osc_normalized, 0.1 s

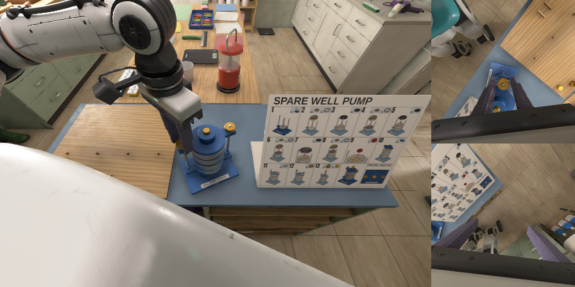R 361 -399 1201, 0 0 -100, -48 -88 0, 128. L 330 202 1023, 0 0 -100, 35 94 0, 39. Base. Head 23 54. Camera 137 28 1362, 54 23 -81, 39 -92 0

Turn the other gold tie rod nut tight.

[0.000, 0.000, 0.000, 0.000, 0.000, 0.000, -1.00, 0.000, 0.000, 0.000, 0.000, 0.000, 0.307, 0.39, 0.000, 0.000, 0.000, 0.000, 0.000]
